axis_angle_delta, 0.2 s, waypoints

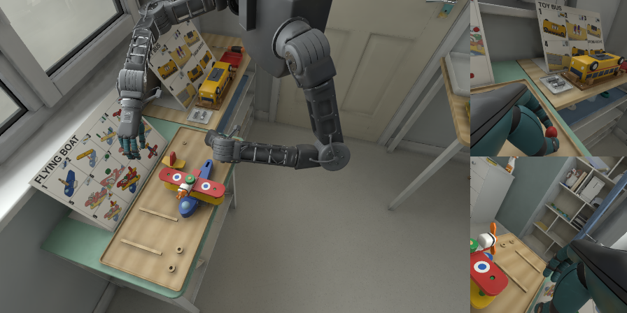R 586 160 193, 13 21 -97, 50 83 24, 42, tips 15 18 125, 24 75 125, 6 75 125, -10 40 66. L 272 122 47, -53 -32 -79, -53 85 1, 6, tips 15 -32 124, 15 -62 125, 7 -44 66, -10 -41 59. Base. Camera 500 781 867, -23 -55 -81, -91 42 -3

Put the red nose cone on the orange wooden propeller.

right position: 0.0 0.0 0.0; gripper: 4.2; thumb: 0.0 0.0 0.0; index: 0.0 0.1 0.0; middle: 0.0 0.0 0.0; ring: 0.0 0.0 0.0
left position: 0.0 0.0 0.2; rotation: -0.10 0.81 -0.58 0.1; gripper: 0.0; thumb: 0.1 -0.7 -0.2; index: 0.1 0.6 -0.2; middle: 0.0 -0.1 -0.2; ring: 0.0 0.0 -0.2
base: 0.0 0.0 0.0
